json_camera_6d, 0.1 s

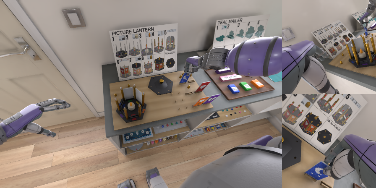R 275 -124 663, 7 49 87, -23 -84 50, 0, tips 15 39 124, 24 53 126, 6 54 125, -10 40 63. L -311 97 430, 38 29 88, -34 93 -16, 96, tips 15 12 123, 21 -106 124, 4 -106 125, -13 -107 122. Base. Head -21 55. Camera 1400, 0 -58 -82
{"right": {"position": [0.275, -0.124, 0.663], "rotation": [-0.971, 0.234, -0.058, -0.231, -0.837, 0.496], "gripper": 0.000, "thumb": [0.015, 0.039, 0.124], "index": [0.024, 0.053, 0.126], "middle": [0.006, 0.054, 0.125], "ring": [-0.010, 0.040, 0.063]}, "left": {"position": [-0.311, 0.097, 0.430], "rotation": [0.858, 0.238, -0.455, -0.341, 0.926, -0.159], "gripper": 0.096, "thumb": [0.015, 0.012, 0.123], "index": [0.021, -0.106, 0.124], "middle": [0.004, -0.106, 0.125], "ring": [-0.013, -0.107, 0.122]}, "base": [0.000, 0.000, 0.000], "head": [-0.359, 0.956]}

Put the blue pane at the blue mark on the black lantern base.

{"right": {"position": [0.275, -0.126, 0.661], "rotation": [-0.971, 0.233, -0.057, -0.230, -0.838, 0.495], "gripper": 0.001, "thumb": [0.017, 0.054, 0.118], "index": [0.022, 0.043, 0.122], "middle": [0.006, 0.047, 0.122], "ring": [-0.010, 0.040, 0.060]}, "left": {"position": [-0.311, 0.097, 0.430], "rotation": [0.858, 0.238, -0.455, -0.341, 0.926, -0.159], "gripper": 0.096, "thumb": [0.015, 0.012, 0.123], "index": [0.021, -0.106, 0.124], "middle": [0.004, -0.106, 0.125], "ring": [-0.013, -0.107, 0.122]}, "base": [0.000, 0.000, 0.000], "head": [-0.359, 0.956]}
